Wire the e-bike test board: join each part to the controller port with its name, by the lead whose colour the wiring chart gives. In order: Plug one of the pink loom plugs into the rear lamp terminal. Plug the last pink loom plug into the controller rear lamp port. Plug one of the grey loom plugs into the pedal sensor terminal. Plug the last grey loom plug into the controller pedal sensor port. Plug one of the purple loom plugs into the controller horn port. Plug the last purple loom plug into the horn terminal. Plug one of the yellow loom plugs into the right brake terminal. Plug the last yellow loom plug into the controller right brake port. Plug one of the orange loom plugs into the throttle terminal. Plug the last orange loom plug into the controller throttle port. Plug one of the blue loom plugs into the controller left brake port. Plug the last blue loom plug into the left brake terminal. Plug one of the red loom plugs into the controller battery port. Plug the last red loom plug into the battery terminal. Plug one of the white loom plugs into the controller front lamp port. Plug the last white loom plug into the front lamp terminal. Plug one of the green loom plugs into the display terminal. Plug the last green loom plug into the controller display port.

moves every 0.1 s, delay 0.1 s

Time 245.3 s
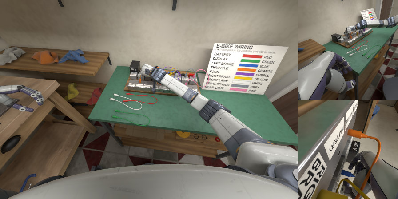C552 R499617409521550584404496526014t518526607i517567608m507544571r490541561l478540557e574599309 L377589311550584478440515421024t515472624i521434625m504434625r488433622l473431609e360550227

R496486481498500502500l500500502
R494471477494500506500
R494458476489501511500m500500501r500500501
R494456473485502515500l501500501
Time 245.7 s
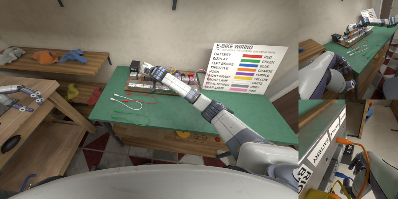C552 R497608401517557581404490527014t518527607i517567608m506544574r490540565l478540559e577597310 L377589311550584478440515421024t515472624i521434625m504434625r488433622l473431609e360550227

R493462470481503517500
R492473466479504518500
R491480464477506518500l500499500
R491489462477508517500
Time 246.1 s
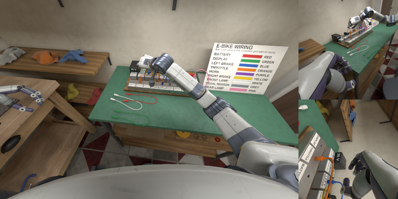C552 R494597388505578562410477537014t518527607i517567608m506543574r490540566l479539559e578596310 L377589311550584478440515421024t515472624i521434625m504434625r488433622l473431609e360550227

R491492462477510516500
R491496462478512515500
R491497463479514514500
R489501464479515513500
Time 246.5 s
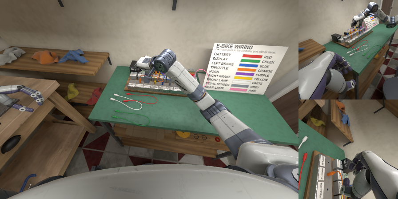C552 R490595372494593537422473557014t518527607i517567608m506543574r490540566l479539559e574600309 L377589311550584478440515421024t515472624i521434625m504434625r488433622l473431609e360550227

R488504466480517513500
R486508469481518513500e486512494
R484512473482519512500e492507496
R481519478483520512500e497503498
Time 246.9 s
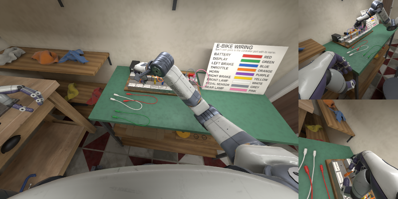C552 R485598359483598514443479579014t518527607i517567608m506543574r490540566l479539559e569604306 L377589311550584478440515421024t515472624i521434625m504434625r488433622l473431609e360550227

R478526483483521513500e498503498
R476534488484521513500e493510493
R475540492485520513500e485519485
R477545495487519512500e482526478
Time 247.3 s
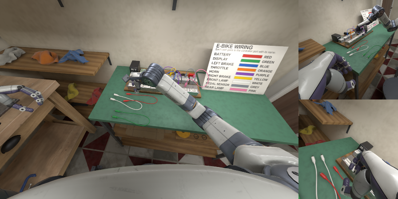C552 R476610353469595500470490595014t518527607i517567608m506543574r490540566l479539559e566608303 L377589311550584478440515422024t515472624i521434625m504434625r488433622l473431609e360550227

R481545496490517511500
R488539497493513508500
R492530497495509506500
R497517499497505503500
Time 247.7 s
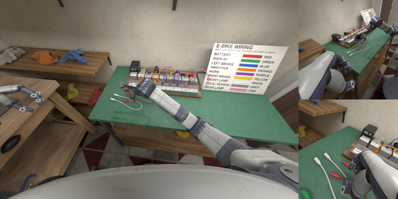C552 R469625352457590496489499599014t518527607i517567608m506543574r490540566l479539559e561617295 L377589311550584478440515422024t515472624i521434625m504434625r488433622l473431609e360550227

hold
hold
R499501500
R494503500
R487506500
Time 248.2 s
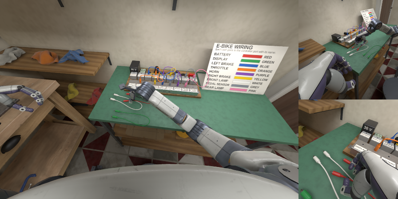C552 R469627352456590496490500600014t518527607i517567608m506543574r490540566l479539559e560618294 L377589311550584478440515422024t515472624i521434625m504434625r488433622l473431609e360550227

R482509499
R481513499
R487517499
R494518500
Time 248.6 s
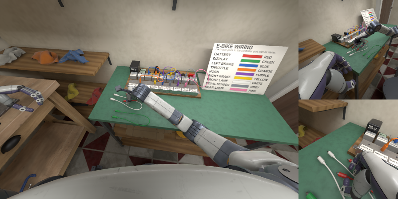C552 R462631351457590496490500600014t518527607i517567608m506543574r490540566l479539559e555619293 L377589311550584478440515422024t515472624i521434625m504434625r488433622l473431609e360550227

R499515500
R501510500
R501505500
hold
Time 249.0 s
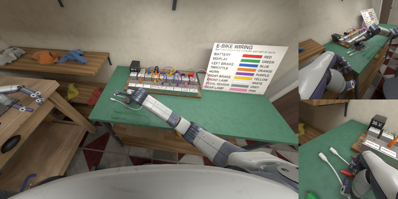C552 R462636351456590496490500600014t518527607i517567608m506543574r490540566l479539559e555620291 L377589311550584478440515422024t515472624i521434625m504434625r488433622l473431609e360550227

R500502500t499501500
Rt499501499
hold
Rt500505500i501495500
hold
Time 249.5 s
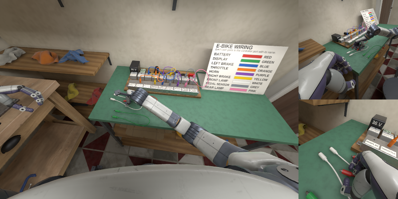C552 R462636351456590496490500600013t518527606i517567608m506543574r490540566l479539559e555620291 L377589311550584478440515422024t515472624i521434625m504434625r488433622l473431609e360550228

Ri501495500
Ri500494500
hold
Rt499499499i500494499
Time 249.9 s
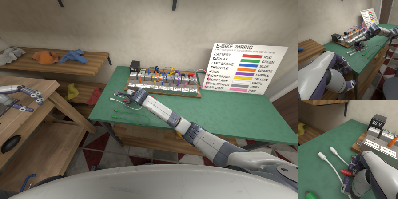C552 R462636351456590496490500600007t518531607i518562609m506543574r490540566l479539559e555620292 L377589311550584478440515422024t515472624i521434625m504434625r488433622l473431609e360550228

Rt500497499i501494499
Ri501494499
Ri501494499
Ri500494500
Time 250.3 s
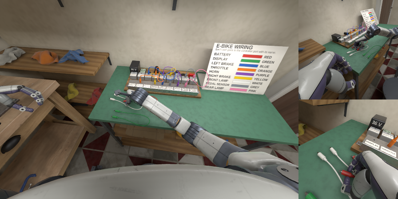C552 R462636352456590496490500600006t518529606i519557608m506543574r490540566l479539559e555620291 L377589311550584478440515421024t515472624i521434625m504434625r488433622l473431609e360550227

Rt499499501i500495500
Ri500499499
Rt500508498i502492495m500500499r500500499l500501499
Rt501516493i503486490m500500497r500500497l501501498
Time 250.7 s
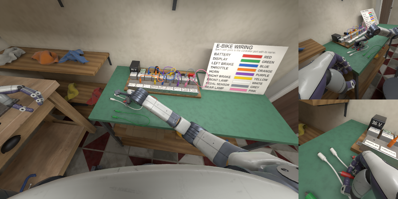C552 R462636352456590496490500600006t518529606i519554608m506543574r490540566l479539559e555620291 L377589311550584478440515422024t515472624i521434625m504434625r488433622l473431609e360550227

R500501499t502520490i504482487l501500497
Rt502520489i504481486m500500497r500500497l501500497
Ri504480486m500500497r500500497
Rm500500497l500500498
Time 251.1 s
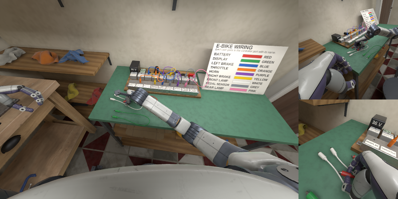C552 R462635351456590496490500600001t518533607i519554609m506544570r491540562l479539556e555620291 L377589311550584478440515422024t515472624i521434625m504434625r488433622l473431609e360550228

Rt502519488i505479485m500500497r500500497l500500498
hold
Rt502520488i505478484m500500497r499501497l500501498
R500501501
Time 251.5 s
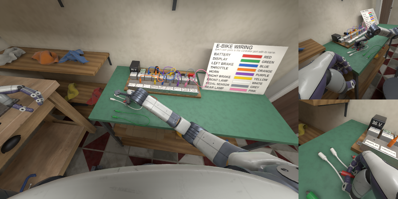C552 R462635351456590496490500600000t518533607i519554609m506544567r491540559l479540553e555620292 L377589311550584478440515422024t515472624i521434625m504434625r488433622l473431609e360550228

R500497501m500500497l500501498
R500489500
R500475499501498498500t502520487m500501498r500501499l500501499e500491512
R499460498503495496500e498484519
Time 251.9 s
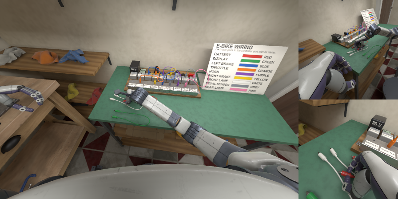C552 R462633351457590496490500600000t517533607i519554609m506544564r490541557l478541551e555619293 L377589311550584478440515421024t515472624i521434625m504434625r488433622l473431609e360550227

R498445498506491493500e495475528
R495434499509487491500i505478483r500502499e490467533
R493429501512483488500e487458538
R490428504514480486500e485451539
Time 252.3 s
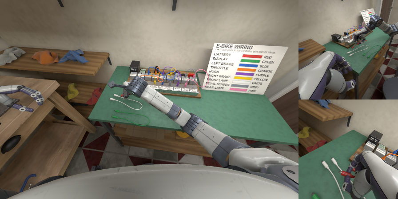C552 R461612351466594499477492597001t517533607i519554609m506545563r490543556l478542551e552607305 L377589311550584478440515422024t515472624i521434625m504434625r488433622l473431609e360550227

R488428506516478484500
R487430509518476483500e487440535
R487429510519475483500e493430533
R488430511520476484500e497429527
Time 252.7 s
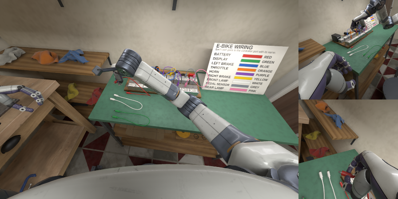C552 R457584354485598514447480582001t517533607i519554609m506545563r490543556l478542551e547584319 L377589311550584478440515421024t515472624i521434625m504434625r488433622l473431609e360550227

R489429510521476485500e499430520
R491430508521477487500e501431514
R494430505519480488500e501438508
R498431503517483490500e499445503 Le501500500
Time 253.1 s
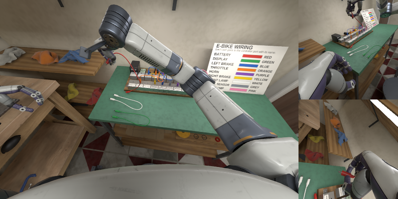C552 R453557358496593537420475555001t517533607i519554609m506545563r490543556l478542551e547557325 L377589311550584478440515422024t515472624i521434625m504434625r488433622l473431609e360550227

R503437497515486491500
R509445491513489493500
R518458482512492494500
R524470476510493495500
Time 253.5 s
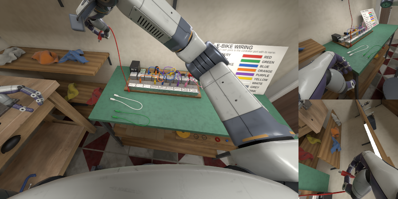C552 R455534357498584554409476534001t517533607i519554609m506545563r490543556l478542551e548542325 L377589311550584478440515422024t515472624i521434625m504434625r488433622l473431609e360550227

R528485472509494494500
R529495471509494495500
R533501467509494495500e531500500
R537502463508495495500e541490497
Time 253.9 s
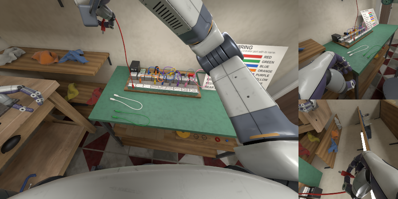C552 R466527347499576565405478523001t517533607i519554609m506545563r490543556l478542551e558541325 L377589311550584478440515421024t515472624i521434625m504434625r488433622l473431609e360550227

R541502459507495495500e543485494
R542503457506496495500
R539504461506496495500
R533507467506496496500
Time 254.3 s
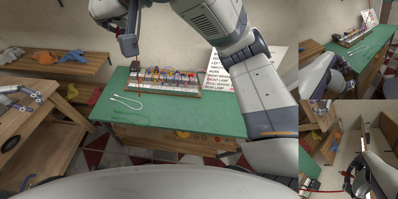C552 R481528332498569573403482515001t517533607i519554609m506545563r490543556l478542551e573537323 L377589311550584478440515421024t515472624i521434625m504434625r488433622l473431609e360550228

R529514476505496496500
R528523485505496496500
R525536507505497496500
R521546529506497496500e535551491 Le500499500
